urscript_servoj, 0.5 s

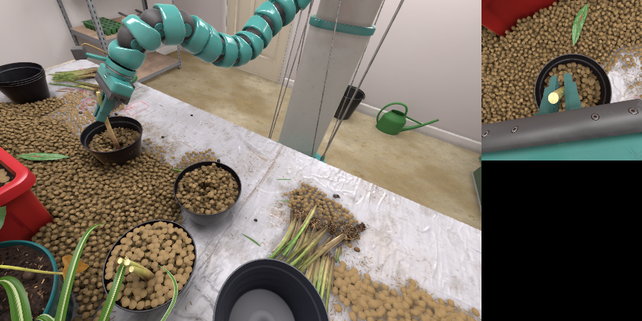R joints 50 19 -16 17 -23 -29 -3, 745 -597 172, 47 -37 -80, -56 -83 5, 9. Torso joints 613. Camera 1115 -118 546, -68 -15 -72, -30 95 9
servoj([0.8737, 0.3275, -0.2780, 0.2905, -0.3983, -0.5146, -0.0468])
rq_move(233)
set_torso([0.613])

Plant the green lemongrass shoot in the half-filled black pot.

servoj([0.9344, 0.3221, -0.3156, 0.2819, -0.4327, -0.5036, -0.0529])
rq_move(235)
